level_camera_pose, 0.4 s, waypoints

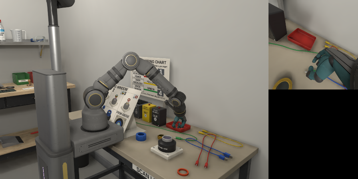R 242 473 1150, -37 92 12, 83 26 50, 6, tips 15 26 90, 15 53 92, 6 36 62. Base. Camera 531, 0 21 98, 100 0 0
R560618538463592512583526550006t500500500i500500500m500500500 B500500500

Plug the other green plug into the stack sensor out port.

R568623531469593519551500586006
